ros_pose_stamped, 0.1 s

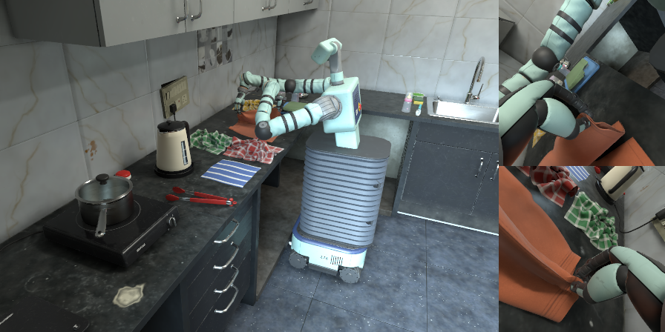R 640 3 903, 0 -9 -100, 20 98 -9, 0, tips 15 38 102, 19 48 105, 3 44 104. L 383 31 960, -1 -19 -98, 2 98 -19, 0, tips 10 -38 102, 19 -44 104, 3 -47 105. Base. Camera -191 1936 1597, 33 -83 -45, -93 -38 2
right_pose: {position: {x: 0.6404, y: 0.0028, z: 0.9035}, orientation: {x: 0.100, y: 0.994, z: -0.046, w: 0.004}}
right_gripper: {position: 0.0000}
right_thumb: {thumb_x: 0.0148, thumb_y: 0.0376, thumb_z: 0.1023}
right_index: {index_x: 0.0188, index_y: 0.0478, index_z: 0.1054}
right_middle: {middle_x: 0.0034, middle_y: 0.0444, middle_z: 0.1038}
left_pose: {position: {x: 0.3828, y: 0.0309, z: 0.9602}, orientation: {x: -0.010, y: -0.995, z: 0.096, w: 0.006}}
left_gripper: {position: 0.0000}
left_thumb: {thumb_x: 0.0098, thumb_y: -0.0379, thumb_z: 0.1015}
left_index: {index_x: 0.0191, index_y: -0.0439, index_z: 0.1042}
left_middle: {middle_x: 0.0029, middle_y: -0.0473, middle_z: 0.1050}
base: {forward: 0.0000, left: 0.0000, turn_left: 0.000}

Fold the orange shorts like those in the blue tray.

right_pose: {position: {x: 0.6408, y: 0.0171, z: 0.9008}, orientation: {x: 0.104, y: 0.993, z: -0.051, w: 0.003}}
right_thumb: {thumb_x: 0.0169, thumb_y: 0.0600, thumb_z: 0.0900}
right_index: {index_x: 0.0160, index_y: 0.0272, index_z: 0.0954}
right_middle: {middle_x: 0.0040, middle_y: 0.0377, middle_z: 0.1005}
left_pose: {position: {x: 0.3843, y: 0.0577, z: 0.9538}, orientation: {x: -0.010, y: -0.994, z: 0.109, w: 0.009}}
left_thumb: {thumb_x: 0.0160, thumb_y: -0.0595, thumb_z: 0.0896}
left_index: {index_x: 0.0160, index_y: -0.0280, index_z: 0.0958}
left_middle: {middle_x: 0.0039, middle_y: -0.0365, middle_z: 0.0999}
base: {forward: 0.0001, left: -0.0002, turn_left: 0.000}
